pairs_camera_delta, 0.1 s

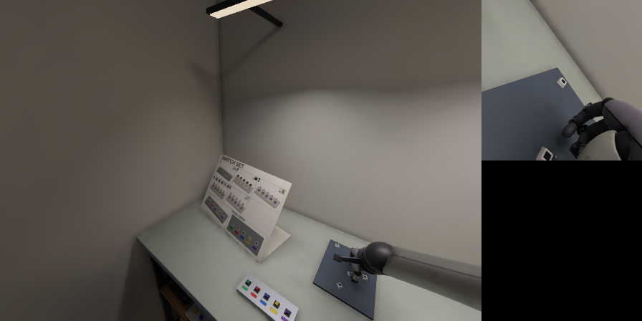R 358 357 566, -5 92 39, 45 -32 84, 22, tips 14 15 91, 14 63 91, 6 36 62, -8 34 55. Base. Camera 562, 0 -93 -36

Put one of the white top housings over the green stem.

position x=+0 y=+9 z=+3 grip=-7 thumb thumb_x=+0 thumb_y=+4 thumb_z=+0 index index_x=+0 index_y=-4 index_z=+0 middle middle_x=+0 middle_y=+0 middle_z=+0 ring ring_x=+0 ring_y=+0 ring_z=+0 | base forward=+0 left=+0 turn_left=+0.0
